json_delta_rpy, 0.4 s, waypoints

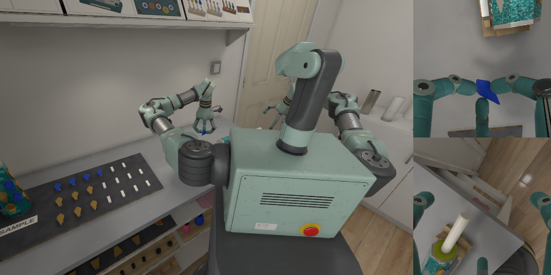R 725 -209 137, 29 24 -93, -71 -59 -37, 138, tips 0 -77 146, 66 39 147, -66 39 146. L 526 214 142, 0 0 -100, -50 -87 0, 20, tips 0 21 133, 14 -8 133, -15 -8 132. Base. Camera -335 196 659, 84 0 -54, 3 -100 5

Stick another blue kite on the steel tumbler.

{"right": {"position": {"x": 0.1, "y": -0.6, "z": -0.2}, "rotation": {"roll": 0.1, "pitch": 0.0, "yaw": 0.0}, "thumb": {"thumb_x": 0.0, "thumb_y": 0.1, "thumb_z": 0.0}, "index": {"index_x": 0.6, "index_y": 0.6, "index_z": 0.2}, "middle": {"middle_x": -0.1, "middle_y": 0.0, "middle_z": -0.1}}, "left": {"position": {"x": 55.8, "y": -133.1, "z": -2.7}, "rotation": {"roll": -0.4, "pitch": -0.2, "yaw": -18.4}, "grip": 0.03, "thumb": {"thumb_x": 0.0, "thumb_y": -7.0, "thumb_z": -4.8}, "index": {"index_x": -2.2, "index_y": 5.8, "index_z": -3.0}, "middle": {"middle_x": 0.8, "middle_y": 3.8, "middle_z": -1.3}}, "base": {"forward": 0.2, "left": 0.0, "turn_left": 0.0}}
